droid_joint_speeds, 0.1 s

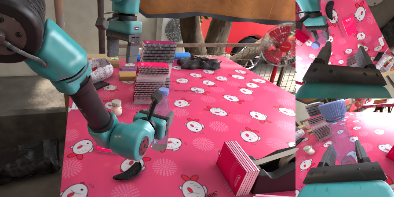R joints 5 50 108 -51 -58 2, 765 -163 163, 74 66 -7, 67 -75 1, 54. L joints -35 50 65 -12 79 -111, 654 -87 344, -8 -4 -100, -49 87 0, 69. Camera 470 -770 550, 34 83 -44, 94 -35 5

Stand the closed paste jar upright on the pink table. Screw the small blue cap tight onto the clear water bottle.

[0.14, 0.21, -0.29, -0.19, 0.00, 0.12, 0.49, -0.02, -0.08, 0.14, 0.00, -0.05, 0.03, 0.27]
